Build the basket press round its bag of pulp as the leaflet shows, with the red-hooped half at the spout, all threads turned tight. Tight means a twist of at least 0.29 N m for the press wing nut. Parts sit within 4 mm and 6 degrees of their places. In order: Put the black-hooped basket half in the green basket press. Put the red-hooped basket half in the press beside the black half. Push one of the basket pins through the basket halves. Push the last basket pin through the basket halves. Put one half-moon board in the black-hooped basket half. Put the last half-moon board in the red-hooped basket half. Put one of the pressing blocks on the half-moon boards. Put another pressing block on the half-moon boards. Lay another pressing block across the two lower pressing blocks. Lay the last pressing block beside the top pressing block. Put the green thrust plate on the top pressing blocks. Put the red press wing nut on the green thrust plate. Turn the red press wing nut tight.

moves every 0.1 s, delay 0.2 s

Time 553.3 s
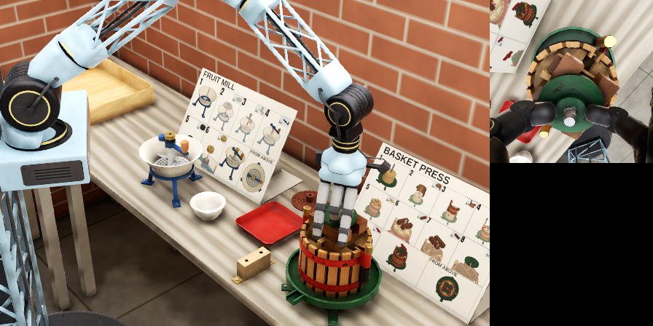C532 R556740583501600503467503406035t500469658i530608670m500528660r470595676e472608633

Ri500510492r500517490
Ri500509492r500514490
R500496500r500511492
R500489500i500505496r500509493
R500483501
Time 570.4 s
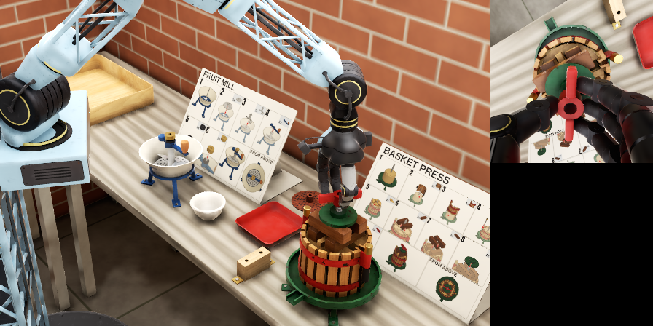C532 R555729584504600499481502598026t500473675i530512678m500523678r470513678e456596590

R501504500
hold
hold
R501503500500519499500
R501503500500539499500
R501503500500550500500
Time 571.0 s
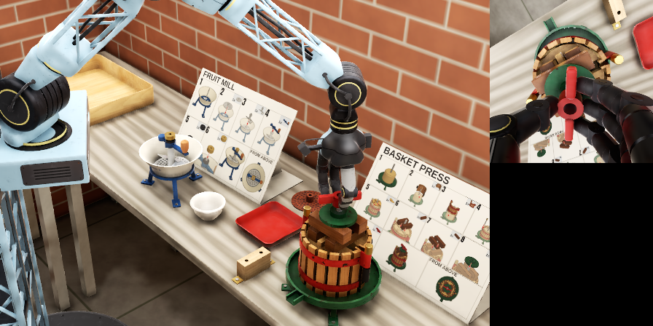C532 R555729584503600499482501598026t500473675i530512677m500523677r470513678e457596591

R501503500500551500500
R500503499499551500500
R500503499499551500500
R500503499499551500500
R500503499499551500500
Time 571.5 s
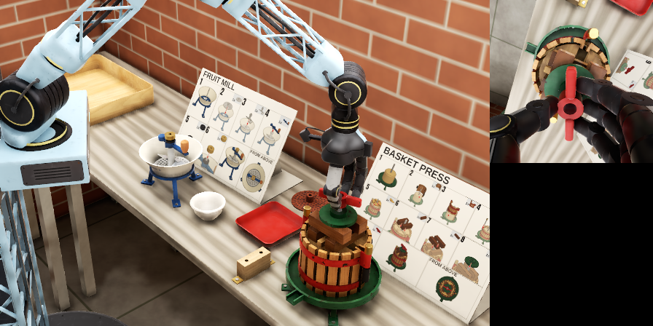C532 R555729584502600497562501579026t500473675i530512677m500523677r470513678e460596602

R499503500499551500500
R499503500499550500500
R499503500499550500500
R499503500499548501500
R499503500500532501500
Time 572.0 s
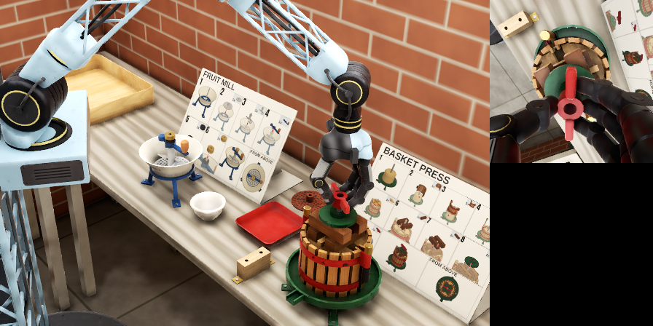C532 R556729584499600497600501504026t500473675i530512677m500523677r470513678e463597612

hold
hold
hold
R499499501
R499496501
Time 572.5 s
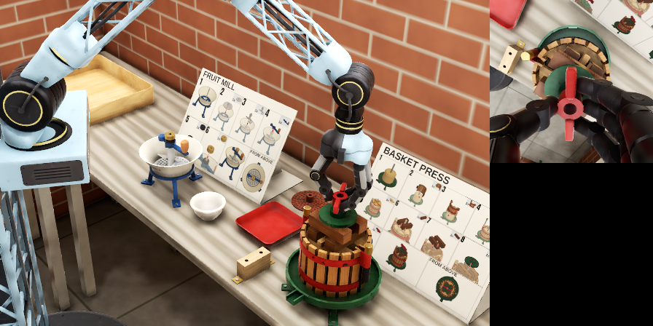C532 R556730584498600497595501468026t500473675i530512677m500523677r470513678e464598615

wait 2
Rt500517494i500494498m500489497r500492496
Rt500510499i500507504m500499501r500503502
Rt500483507i500543508m500518505r500536508
Rt500453506i500587495m500547505r500582497
R500499500t500441502i500591484m500557501r500595483
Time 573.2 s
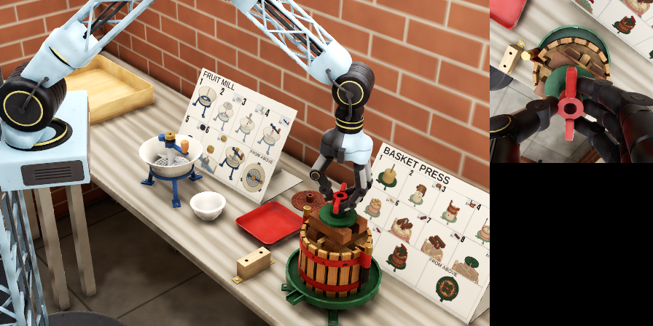C532 R555729584498600497595501468028t500473676i530515680m500524679r470515679e464598615

Rt500447495i500565479m500545497
Ri500530484m500528494r500534484
Rt500484494i500516489m500514496r500516489
Ri500512491r500512491
R502501500r500507494
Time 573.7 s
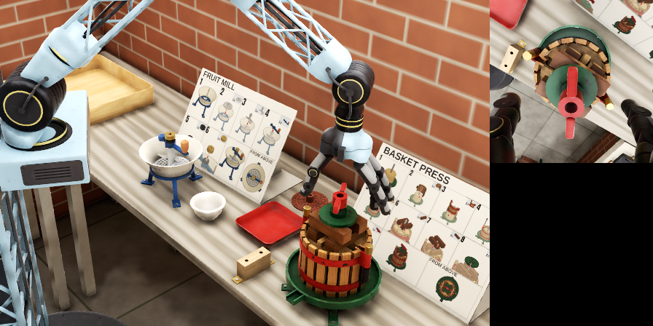C532 R555728584497600497595502468149t500412678i530613666m500585680r470615665e464598616

R510502498i500506495r500505496
R521503497r500504496
R531503499
R536503502
R531502505r500504496
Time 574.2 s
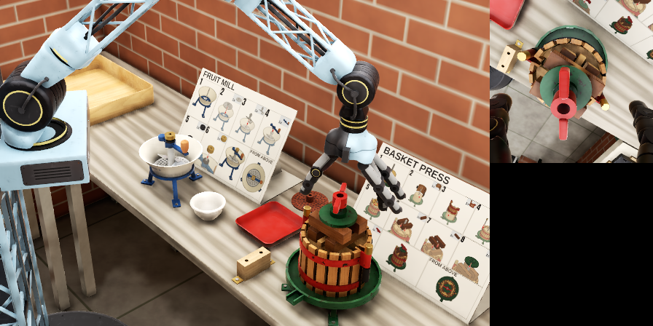C532 R561729583497600497595502468152t500407676i530624657m500590678r470622659e469603615

R524501506r500503497
R524500507
R530500505
R533501498r500503497
R532502487
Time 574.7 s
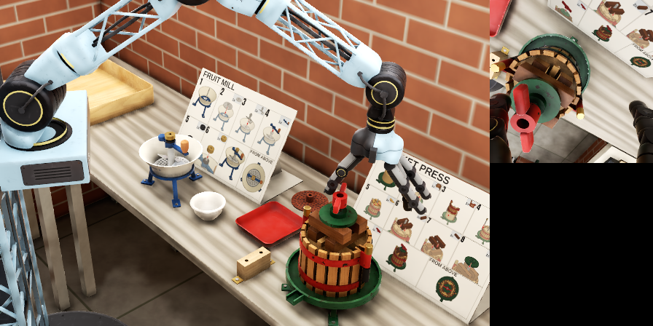C532 R575730586497600497595502468152t500407675i530624657m500590678r470620661e477614615

R524501476t500502501r500503497
R515501470r500503497
R503501467r500503497
R492500467t500502501r500503497
R481500472r500503497
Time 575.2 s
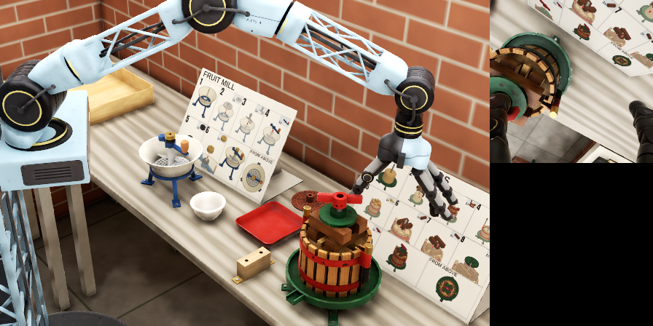C532 R587730577497600497595502467152t500407676i530624657m500590678r470618663e484626608

R473500479
R468500492
R466499502
R469499515t500498499r500506495
R475500524
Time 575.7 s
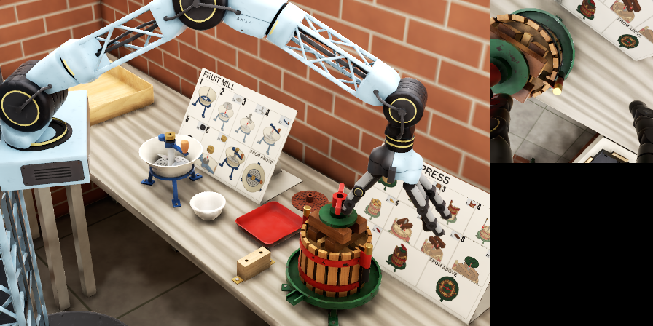C532 R576731567498600497595501467152t500410677i530624657m500590678r470616665e477615605

R486500532t500497499
R497500534t500497499r500505496
R510500532t500497499r500505496
R520501528t500498499r500505496
R528501519500501500500r500504496
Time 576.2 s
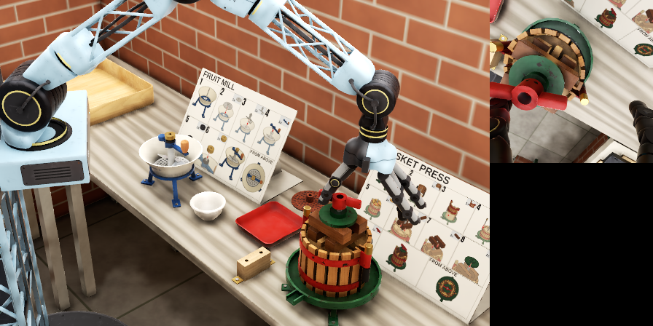C532 R568731580498600497595501468152t500407676i530624657m500590678r470619662e473608613

R532502509r500503497
R533501495t500501500
R530501485t500502501
R523501474t500503501
R514501468
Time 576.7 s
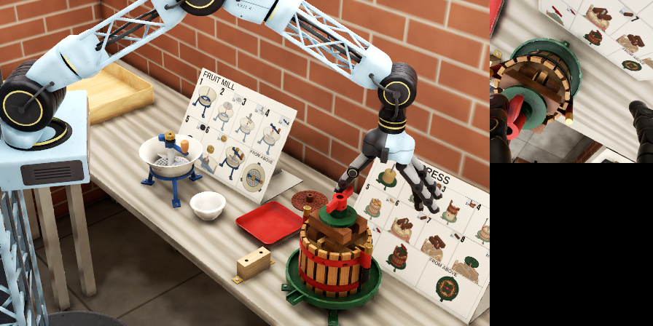C532 R582731585497600497594502467152t500404675i530624657m500590678r470624657e481620613

R501501466t500504502
R491500467
R479500474
R471500481
R466500494e483472505
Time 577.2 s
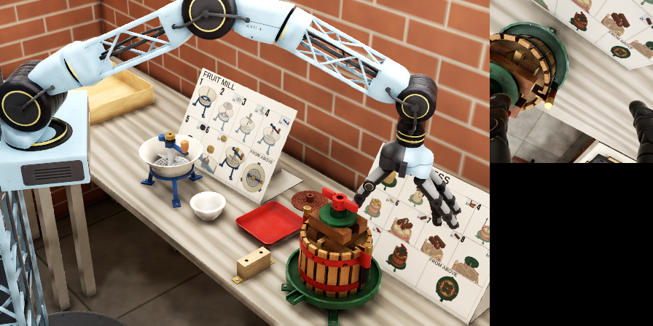C532 R585731570497600497594502467152t500408676i530624657m500590678r470624657e482623605

R466499504t500499499e482471510
R471500517t500498499
R478500526t500497498
R488500532t500496498
R499500534t500496498
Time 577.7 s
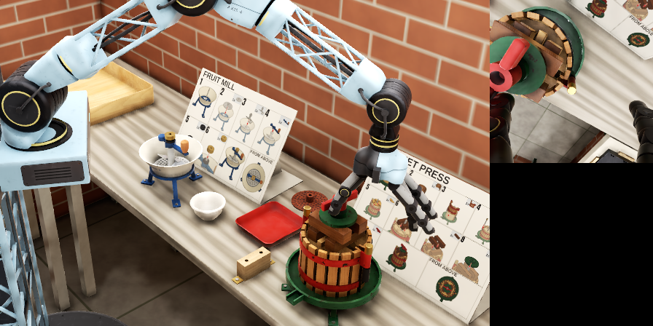C532 R570732570498600497594501467152t500411677i530624657m500590678r470624657e473610609

R511500532t500496499
R521501527t500497499
R529501517
R533501507
R533501494t500502501
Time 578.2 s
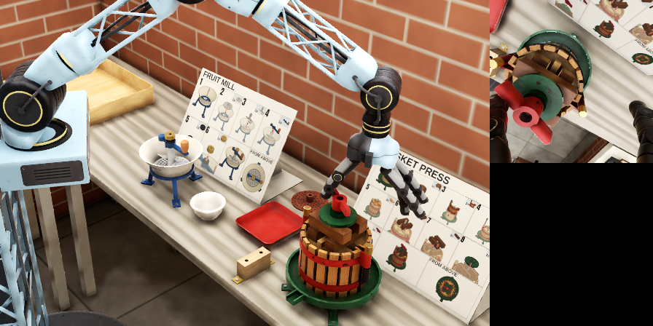C532 R573732585498600497595501467152t500404675i530624657m500590678r470624657e476612615

R530501484
R521501473t500503502
R512501467t500504502
R499501466
R489501468t500504501
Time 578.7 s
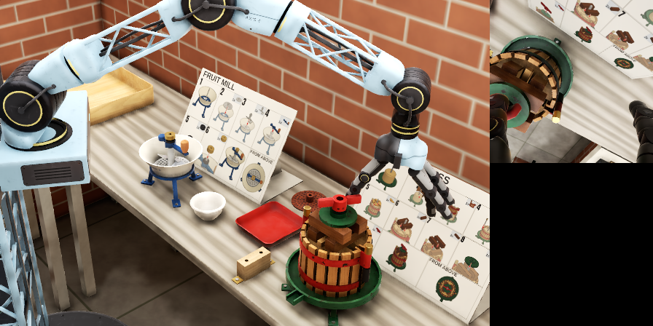C532 R587732579497600497594502467152t500405675i530624657m500590678r470624657e484626609

R478500475
R470499483
R466500496
R466500507t500498499
R472500518t500497499
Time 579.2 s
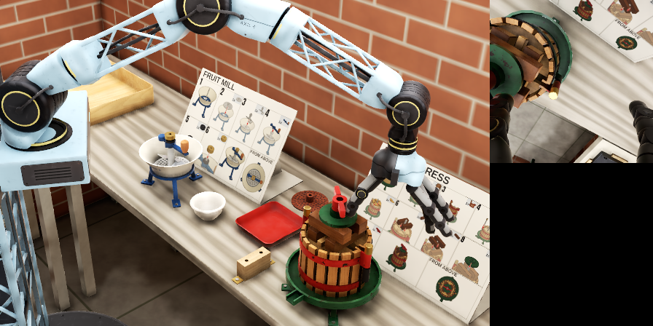C532 R578733567498600497594501467152t500411677i530624657m500590678r470624657e478617605

R479500526t500496499
R490500533t500495498
R500500534
R513500532
R523501525t500498499
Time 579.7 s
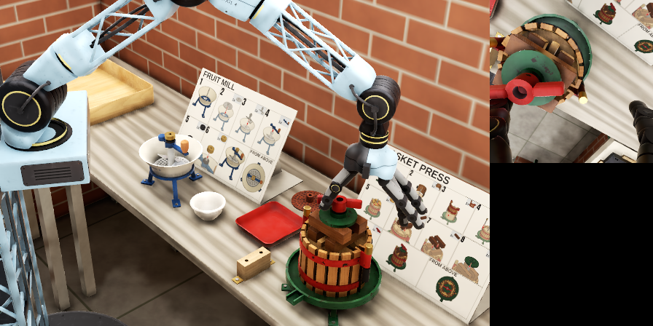C532 R568733577498600497595501467152t500408676i530624657m500590678r470624657e473608612

R531501515
R534501504
R532501492t500501501
R528501482t500502501
R519501472t500503502
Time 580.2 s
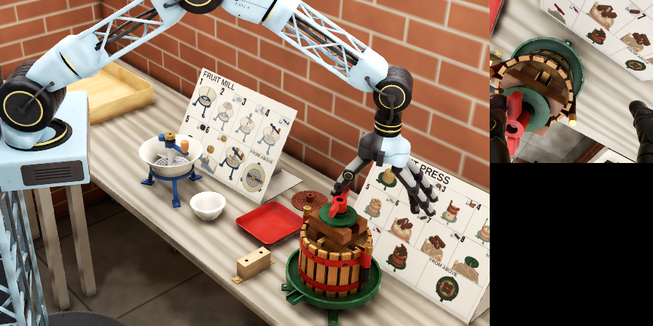C532 R580733586497600497594502467152t500404674i530624657m500590678r470624657e481619614

R510501467t500504502
R497501466t500504502
R487500469t500504502
R476500476t500503501
R470499485
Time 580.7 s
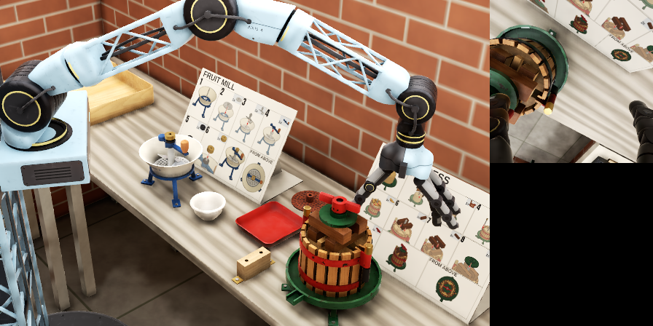C532 R586734572497600497594502467152t500407676i530624657m500590678r470624657e483625606

R466500497
R467500508
R472500520t500497499
R480500526t500496498
R490500520t500495498
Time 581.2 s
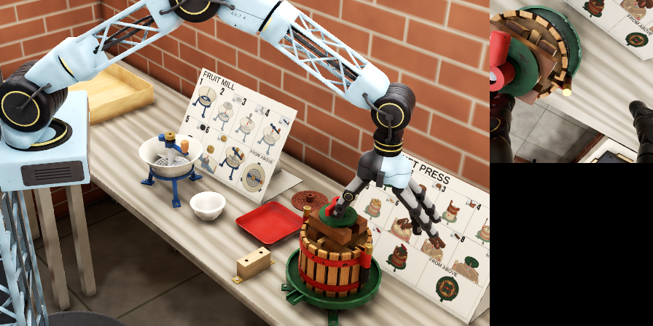C532 R571734569498600497594501467152t500411678i530624657m500590678r470624657e475612607

R496500509
Rt500494497
R500500503t500494497
hold
R501500506t500494497
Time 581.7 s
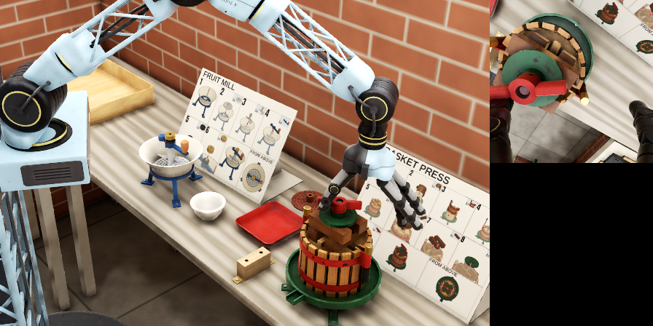C532 R567734574498600497595501468152t500410677i530624657m500590678r470624657e473609610

R503500510t500494497
R503500513t500494497
R503500514t500494497
R503499513t500494497
hold
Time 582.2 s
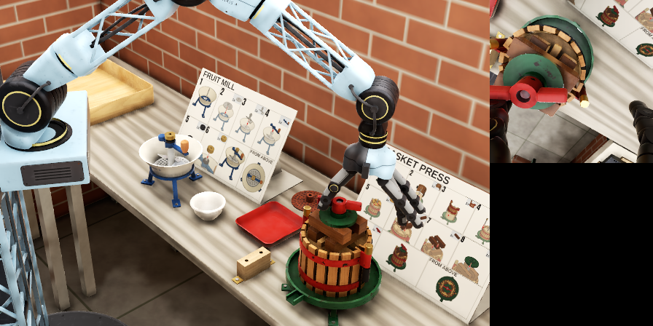C532 R568734576498600497595501470152t500408676i530624657m500590678r470624657e473609610

hold
R502499510
hold
R502499508t500494497
R500499502
R499499494
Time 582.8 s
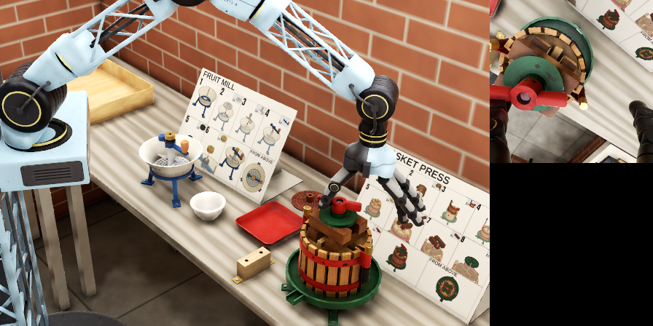C532 R568734576498600497596501472152t500407676i530624657m500590678r470624657e473609610

R498498487t500495498
R497497483t500497499
R498491486t500502501
R498482491t500504502
R498470497t500504502
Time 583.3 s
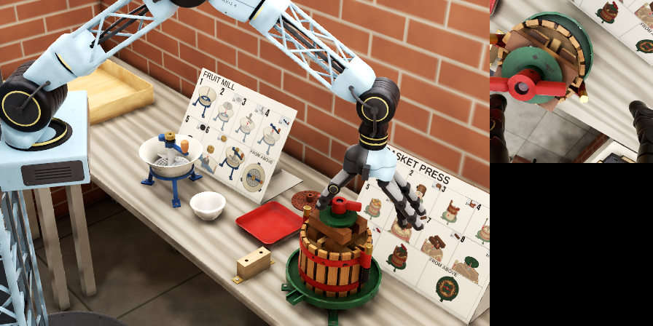C532 R567733571498600497595501468152t500403674i530624657m500590678r470624657e473609608

R494463500
R486460505t500502501
R476462507
R472467508
R473473506
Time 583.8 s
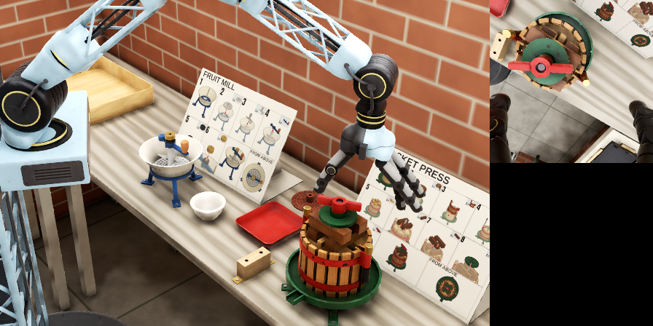C532 R562715572498600497594501467152t500407675i530624657m500590678r470624657e464598610

R480481505
R486487503
R493493501
hold
R500500500
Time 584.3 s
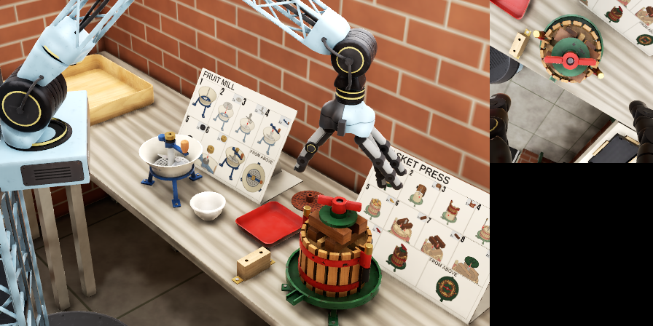C532 R552706574498600497594501467152t500407676i530624657m500590678r470624657e454590612

hold
hold
hold
hold
hold
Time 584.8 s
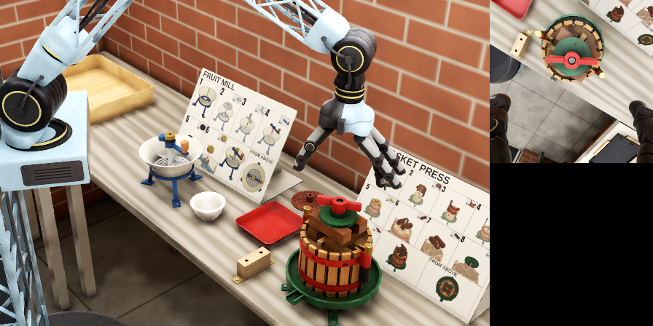C532 R552706574498600497594501467152t500407676i530624657m500590678r470624657e455590612

hold
hold
hold
hold
hold
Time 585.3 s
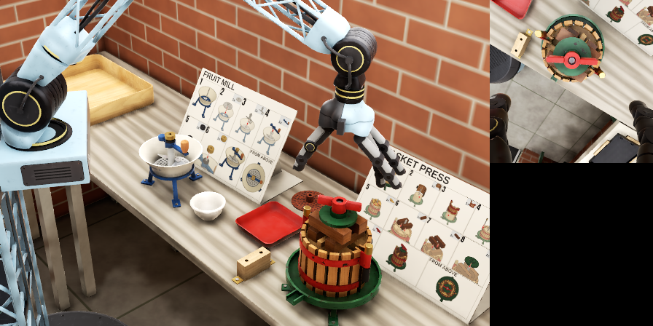C532 R552706574498600497594501467152t500407676i530624657m500590678r470624657e455590612

done
